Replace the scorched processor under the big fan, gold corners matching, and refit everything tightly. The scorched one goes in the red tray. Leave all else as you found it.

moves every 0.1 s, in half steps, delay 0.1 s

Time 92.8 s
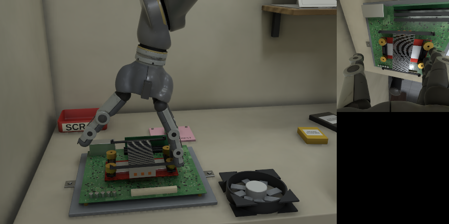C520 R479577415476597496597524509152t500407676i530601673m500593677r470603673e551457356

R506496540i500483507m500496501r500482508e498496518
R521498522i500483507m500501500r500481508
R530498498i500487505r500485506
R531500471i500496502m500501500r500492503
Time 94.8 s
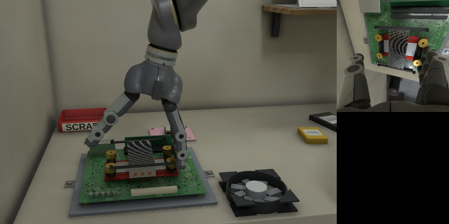C520 R482577412474597497596526513152t500407676i530589679m500592678r470589679e554453354

R472500527m500496501
R480498534i500497501m500494502
R486498539i500493503m500492503r500491504
R492498545i500489505m500493503r500486507
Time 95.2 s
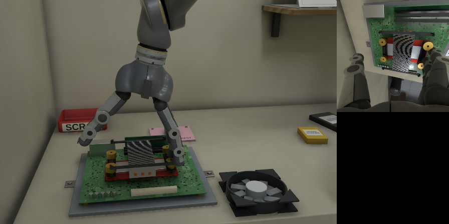C520 R479577415476597496596524510152t500407676i530600674m500592677r470603672e551457356

R505500535i500485506m500499500r500482508
R523502518i500487505r500483507e507488510
R531500495i500491503m500498501r500488504
R534500471i500501500r500499500
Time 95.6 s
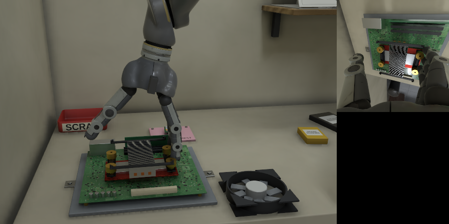C520 R482577422475597497596525512152t500407676i530586679m500591678r470585680e550456359

R522498472i500504499r500505498
Ri500505498r500507497
hold
Rr500503499
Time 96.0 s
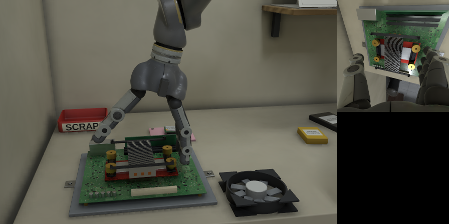C520 R486577417474597497596526513152t500407676i530589679m500590678r470588679e554453357

R500496500i500501500
R500480500
R500462500500498500500
R500456500500486500500
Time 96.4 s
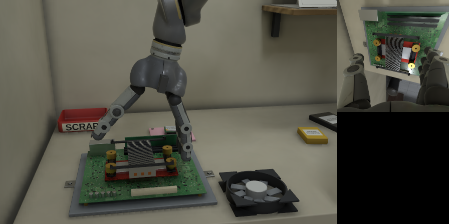C520 R486574417474597496596526513152t500407676i530591678m500590678r470591678e555452357

R498460501500466500500
R497476502500440500500
R497492502500416500500
R495500503499406498500
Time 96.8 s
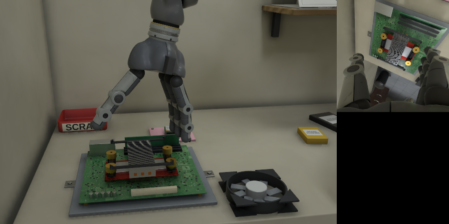C520 R485567417477597489585526546152t500407676i530591678m500590678r470591678e558447363

R492500503499404498500
R494500502497404500500e477518553
R496500501497406500500
R494502499500406500500
